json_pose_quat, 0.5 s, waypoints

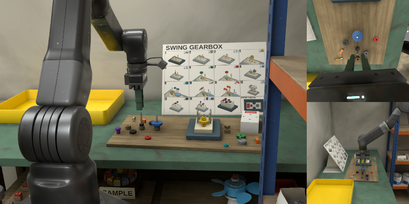R 526 189 103, 1 0 -100, -84 -54 0, 19. Base. Camera -322 -582 467, 73 61 -30, 63 -77 -4
{"arm": {"position": [0.526, 0.189, 0.103], "rotation": [0.001, -0.877, 0.481, -0.003], "gripper": 0.019}, "base": [0.000, 0.000, 0.000]}

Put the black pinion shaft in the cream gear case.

{"arm": {"position": [0.528, 0.188, 0.074], "rotation": [0.000, -0.875, 0.485, 0.002]}}
